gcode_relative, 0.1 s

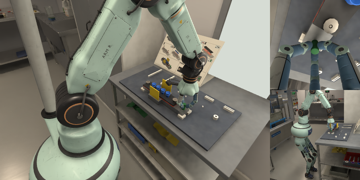R 432 -113 72, 2 -2 -100, 100 -1 2, 13, tips 0 -14 146, 12 7 147, -13 7 146. Base. Camera -92 -391 597, 48 62 -62, 78 -62 -2

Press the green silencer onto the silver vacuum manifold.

G91 G1 X0.0 Y0.0 Z0.0 A0.0 B0.0 C0.0 S18.8
M100 (thumb) 0.0 -1.7 -0.1
M100 (index) 1.5 0.7 -0.1
M100 (middle) -1.5 0.7 -0.1
